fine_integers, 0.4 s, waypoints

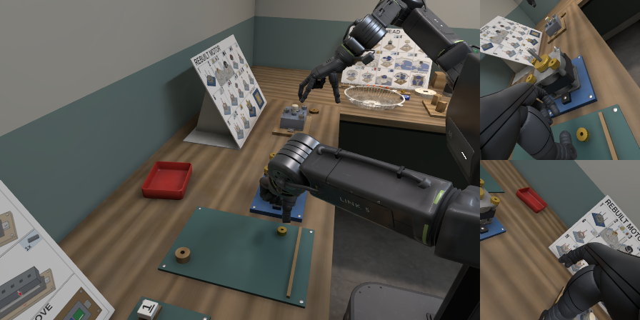R 452 -117 173, 0 0 -100, 98 18 0, 81, tips 13 -11 103, 20 88 105, 6 90 105, -8 34 56, -18 33 50. L 486 266 62, 1 0 -100, -36 93 -1, 15, tips 14 -20 90, 14 -59 92, 5 -36 62, -8 -34 55, -18 -32 50. Base. Camera 438 774 482, 23 -83 -51, -96 -27 2
45212,-11743,17280,-20122,-24100,25,8060,1267,-1058,10322,2030,8804,10469,560,9001,10520,-841,3394,5568,-1791,3253,4984,48557,26573,6205,-5716,30815,-64,1526,1433,-1993,9037,1427,-5916,9163,517,-3642,6213,-795,-3383,5503,-1819,-3232,4990,0,0,0

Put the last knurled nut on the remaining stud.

45237,-11758,17260,-20119,-24095,10,8060,1271,-1058,10323,2046,8922,10424,565,8999,10520,-843,3398,5582,-1762,3259,4919,48222,26857,800,-4585,31028,-37,1561,1423,-1987,9038,1346,-5987,9156,519,-3660,6187,-798,-3365,5455,-1799,-3229,4964,-4,-5,-1
